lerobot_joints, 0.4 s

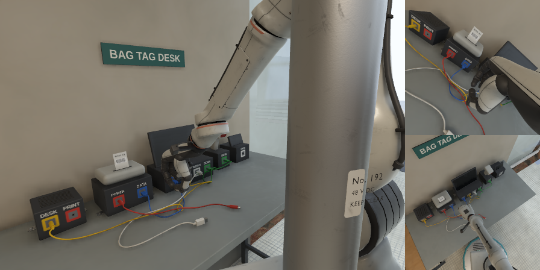R joints -20 -2 138 -87 -7 84, 515 213 938, 12 7 -99, 87 47 13, 0, tips 24 53 155, 26 80 156, 9 62 105, -14 57 94, -30 56 85. Torso joints 499. Base. Camera -187 278 1268, 95 -23 -20, -24 -97 -5
{"j1.pos": -19.7, "j2.pos": -2.5, "j3.pos": 138.2, "j4.pos": -86.7, "j5.pos": -7.2, "j6.pos": 84.5, "grip.pos": 0, "thumb_x.pos": 24.1, "thumb_y.pos": 52.5, "thumb_z.pos": 155.0, "index_x.pos": 26.2, "index_y.pos": 80.4, "index_z.pos": 156.4, "middle_x.pos": 9.1, "middle_y.pos": 61.8, "middle_z.pos": 105.0, "ring_x.pos": -14.0, "ring_y.pos": 57.3, "ring_z.pos": 93.7, "little_x.pos": -30.1, "little_y.pos": 55.5, "little_z.pos": 84.7, "t1.pos": 499.0, "forward.pos": 0.0, "left.pos": 0.0, "turn_left.pos": 0.0}

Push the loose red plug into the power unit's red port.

{"j1.pos": -5.6, "j2.pos": -1.5, "j3.pos": 136.6, "j4.pos": -97.0, "j5.pos": -32.5, "j6.pos": 83.3, "grip.pos": 0, "thumb_x.pos": 24.0, "thumb_y.pos": 52.5, "thumb_z.pos": 155.0, "index_x.pos": 26.0, "index_y.pos": 80.7, "index_z.pos": 156.5, "middle_x.pos": 9.0, "middle_y.pos": 61.8, "middle_z.pos": 105.1, "ring_x.pos": -14.0, "ring_y.pos": 56.9, "ring_z.pos": 93.4, "little_x.pos": -30.4, "little_y.pos": 55.6, "little_z.pos": 84.5, "t1.pos": 499.1, "forward.pos": 0.2, "left.pos": 0.1, "turn_left.pos": 0.0}
